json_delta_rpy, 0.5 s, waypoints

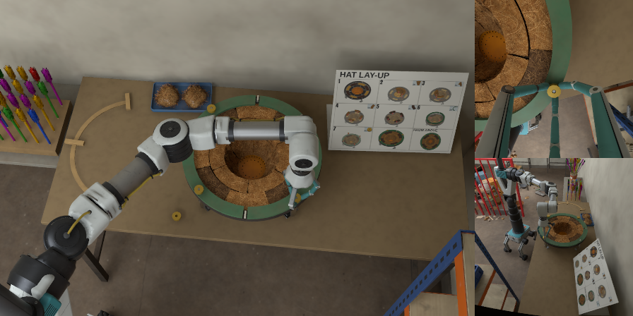R -389 -696 138, 0 0 -100, -89 45 0, 23, tips 0 -17 199, 16 9 199, -14 12 199. Base. Camera -591 15 1748, 23 -41 -88, -89 -46 -2

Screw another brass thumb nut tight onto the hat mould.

{"arm": {"position": {"x": 2.0, "y": 2.7, "z": 0.7}, "rotation": {"roll": -0.1, "pitch": 0.1, "yaw": -75.9}, "grip": 0.05, "thumb": {"thumb_x": 0.0, "thumb_y": 10.5, "thumb_z": -3.2}, "index": {"index_x": -20.5, "index_y": -6.2, "index_z": -7.0}, "middle": {"middle_x": 13.1, "middle_y": -15.7, "middle_z": -7.0}}, "base": {"forward": 0.7, "left": -0.3, "turn_left": 0.1}}
